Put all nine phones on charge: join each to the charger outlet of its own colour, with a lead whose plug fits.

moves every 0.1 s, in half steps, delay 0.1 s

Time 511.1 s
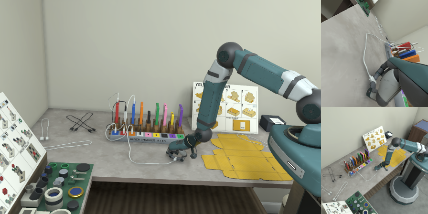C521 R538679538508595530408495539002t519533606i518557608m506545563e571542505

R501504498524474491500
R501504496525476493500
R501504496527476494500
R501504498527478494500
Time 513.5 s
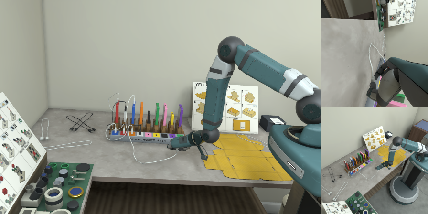C521 R538664538500576565400496505002t518533607i518557608m506545563e570536502

R501472502482512501500
R499472502482514503500
R499474502482514503500
R500482500
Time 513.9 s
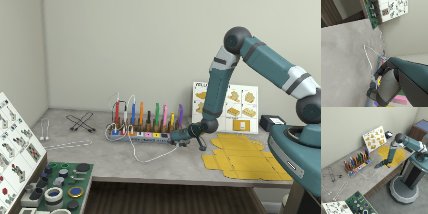C521 R537658538504584554401496515002t518533607i518557608m506545563e574527499

hold
R500500500
hold
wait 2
R493500506489510505500t500505497i502492496m500500501
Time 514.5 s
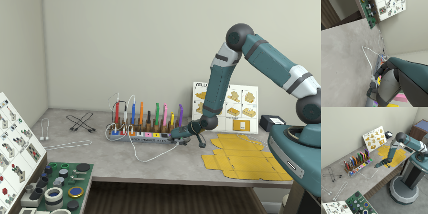C521 R538657538505585552402496517002t518533607i518557608m506545563e575524498

R488500510480520510500t500507496i502491494
R487498512476524511500
R487498512478524511500
R486498510478524511500m500500499
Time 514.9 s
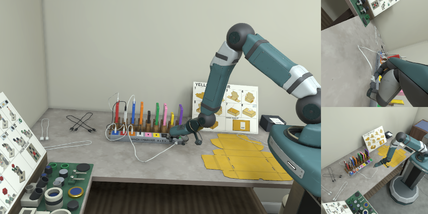C521 R536657539506591540405493530002t518533607i519557608m506545563e576524499

R486498510479526513500
R486498510479526513500
R486500510480524510500
R487500512480524510500
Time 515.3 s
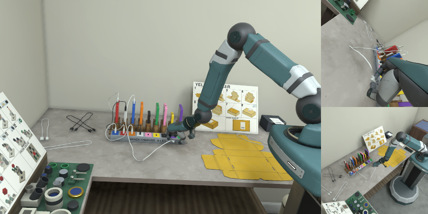C521 R533657541503597524413491549002t518533607i519557608m506545563e576524499

R489500512480526510500
R489500512480526510500
R488500510482524509500
R493500506490516507500
